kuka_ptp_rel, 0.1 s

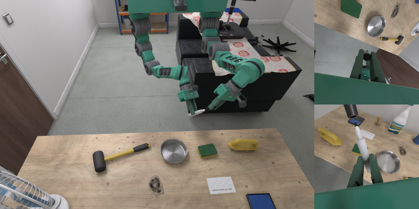R joints -28 7 37 77 150 78 142, 633 63 194, 79 27 -55, 51 -79 34, 17. L joints 0 59 34 22 156 139 156, 668 121 280, 5 -47 -88, 30 -84 46, 17. Torso joints 329. Base. Camera 1216 -149 908, -68 1 -73, 3 100 -1

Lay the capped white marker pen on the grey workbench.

R: GRIP(0.0)
L: PTP_REL {A1 -0.30, A2 -1.51, A3 0.79, A4 0.88, A5 -0.03, A6 0.02, A7 0.32}
L: GRIP(0.0)
